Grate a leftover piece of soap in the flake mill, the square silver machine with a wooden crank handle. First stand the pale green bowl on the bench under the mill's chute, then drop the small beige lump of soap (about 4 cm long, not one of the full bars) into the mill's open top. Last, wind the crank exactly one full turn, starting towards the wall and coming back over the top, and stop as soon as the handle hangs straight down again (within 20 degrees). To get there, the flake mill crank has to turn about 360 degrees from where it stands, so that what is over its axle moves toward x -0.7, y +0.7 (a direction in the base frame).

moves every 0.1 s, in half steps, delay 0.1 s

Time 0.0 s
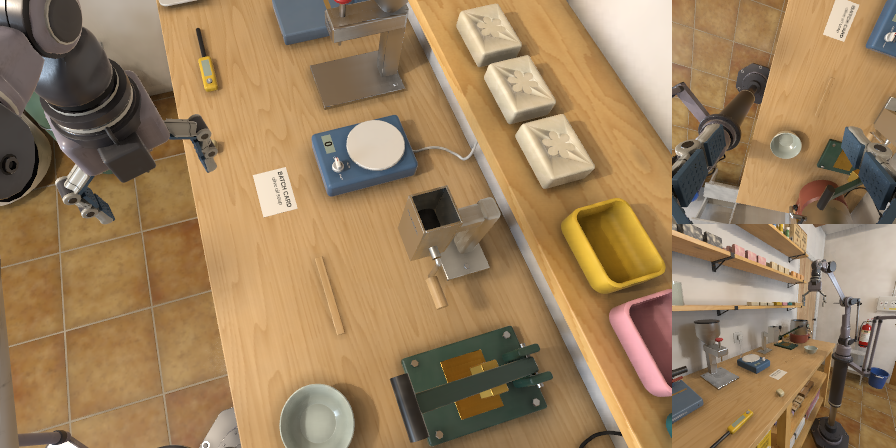C567 R452609308499600501584501554106

hold
R504508495499488497500
R510522487499466493493
R518538479494444489500
R524550471490424487496
R527558468489414486500
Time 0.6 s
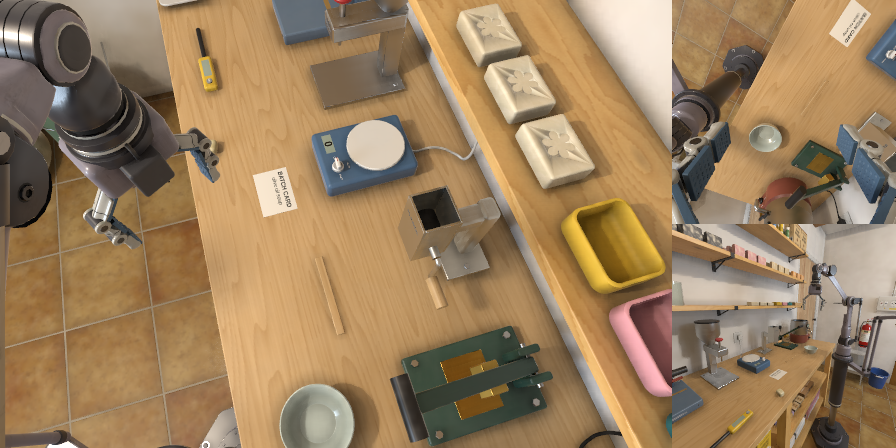C567 R456617303506600498556498583095

R528560466485410485495
R528558466482410486500
R529560465478410486496
R530560467474410489500
R528560466472410490496
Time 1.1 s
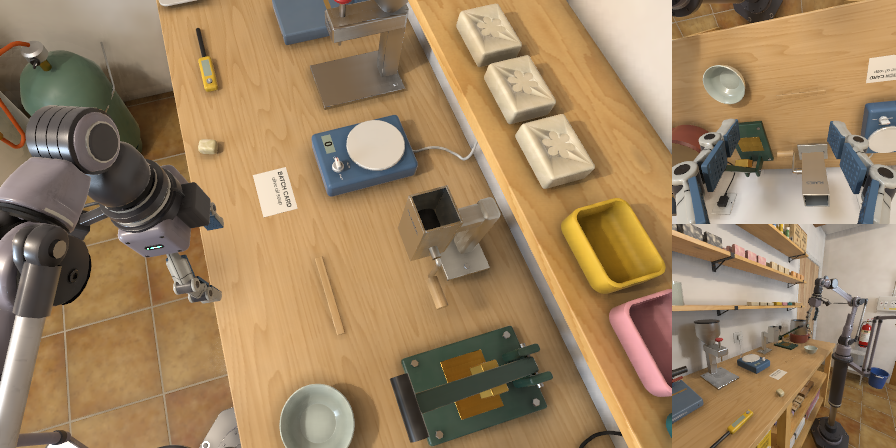C567 R463632295522597493482511598085

R529560465467412490500
R528560466465414491495
R528562466462414492500
R528562466459416493496
R529560465457416494500
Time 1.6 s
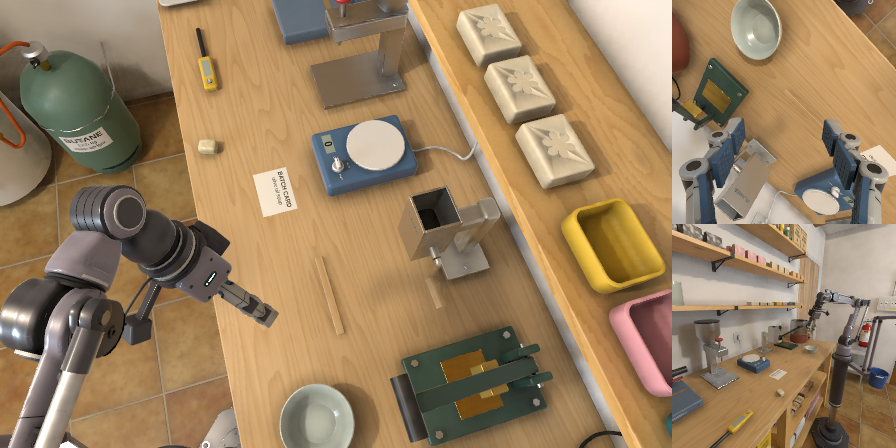C567 R472650285538591487420540545073

R529560465454418495495
R530562467451420496500
R528562466449422497496
R529560465444424497500
R529562465442424498495
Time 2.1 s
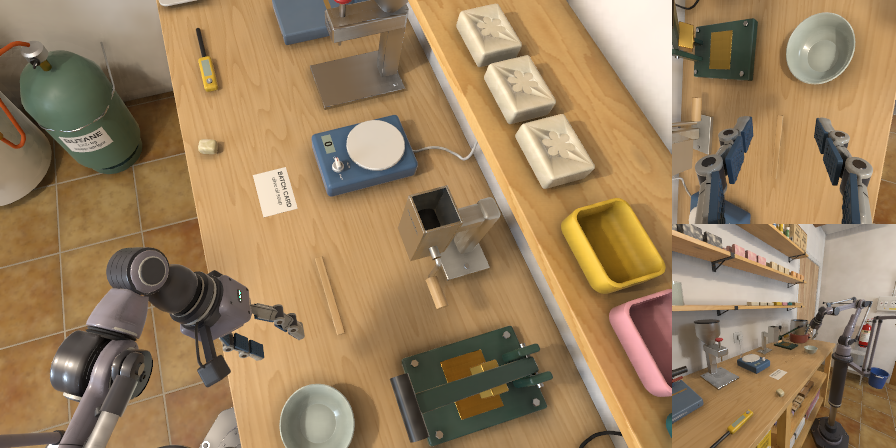C567 R480667276554582482420543457062

R529562465439428499500
R529562465436430500496
R528560466436434502500
R528560466436438502500
R524550471445448502500
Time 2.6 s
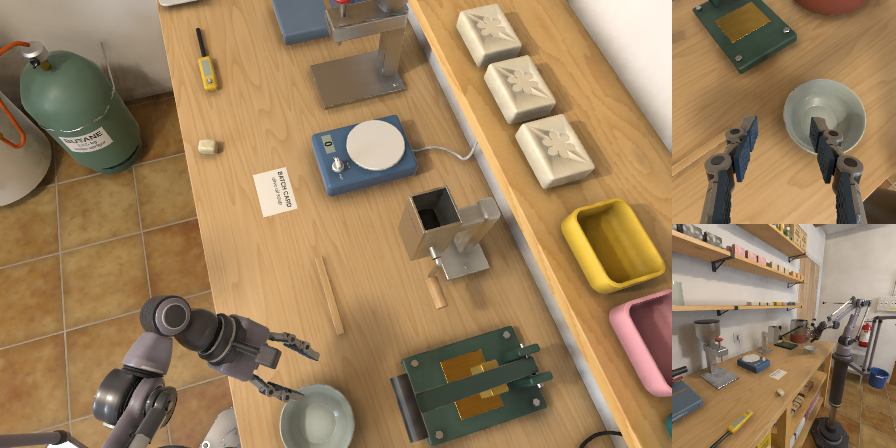C567 R489686265569569477475492403052

R518538479457462503500
R509522489473478501500
R504508495488492501497
R500502500497498501500
hold
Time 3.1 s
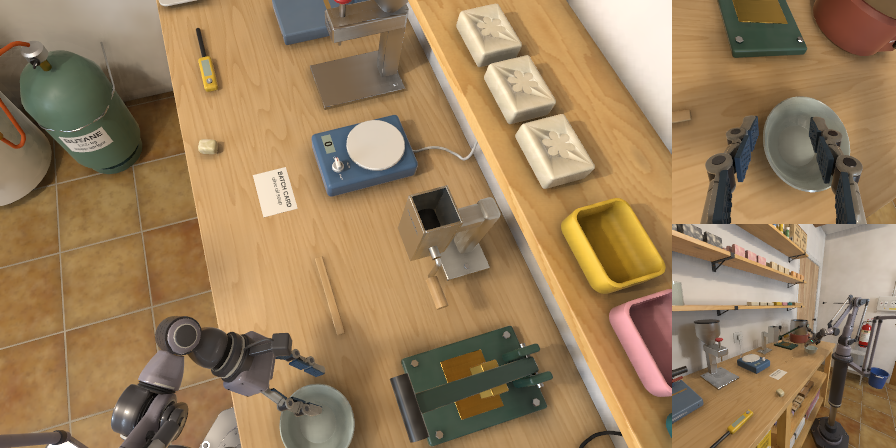C567 R491691262573564475494470405049

hold
hold
R504518500
R511536500500500500494
R512544503
R510546502502500501493
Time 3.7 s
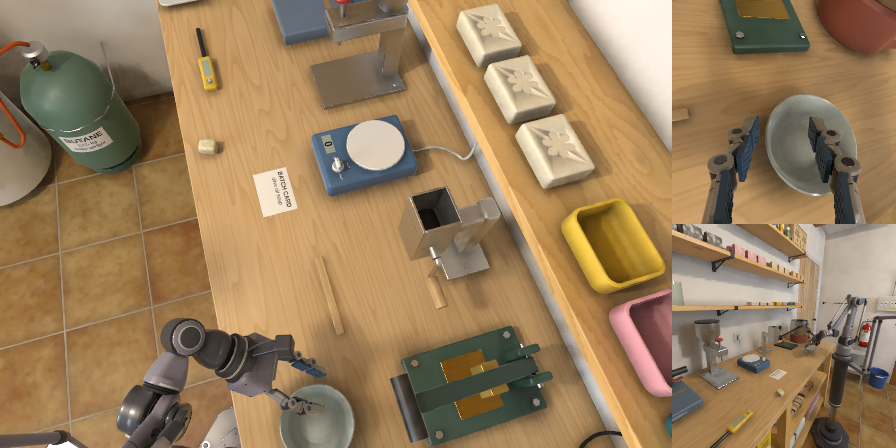C567 R493697262573564475494470405043

R510542502
R508536501
R504520500
hold
R500500500
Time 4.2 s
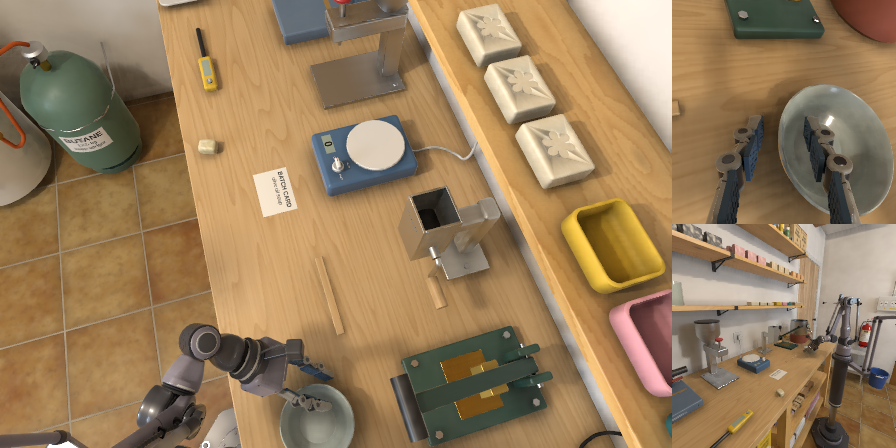C567 R495705262573564476494471404041

R500500500500500500460
hold
hold
hold
hold
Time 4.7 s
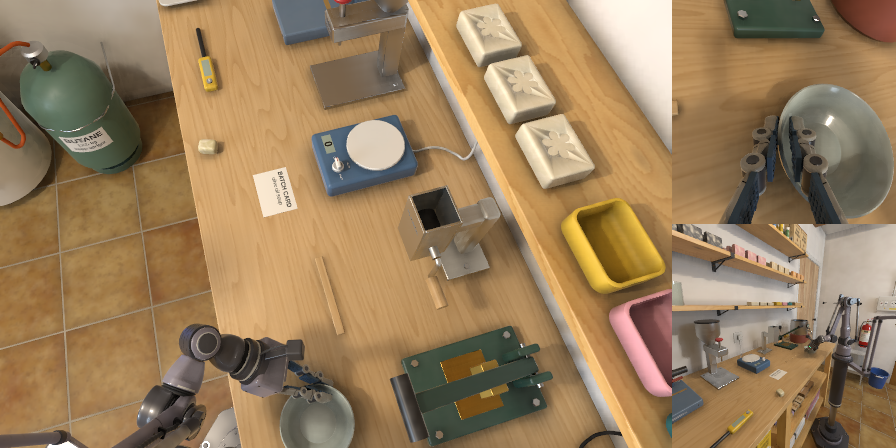C567 R495705262573564476494471404008

hold
hold
hold
R502472510
R507448525498498499500
R512454551498486499500
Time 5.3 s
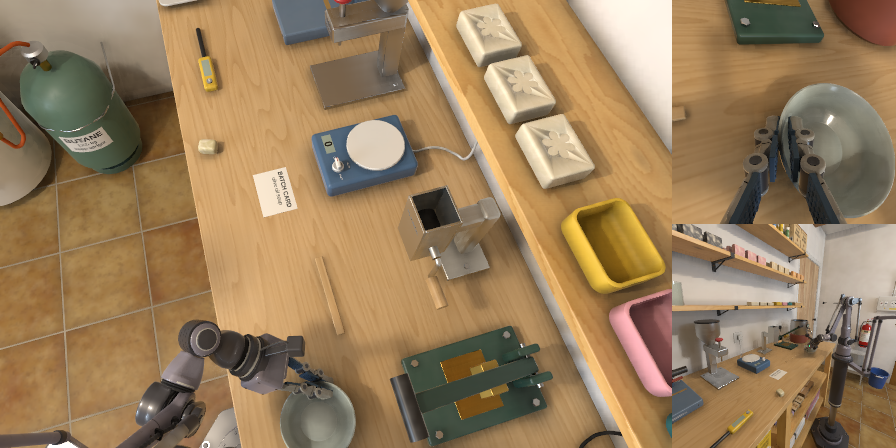C567 R495700265573565476494471404008

R522470580500472500500
R526486595500464500500
R526500599501462498500
R524504598501462498500
R524504598500462500500
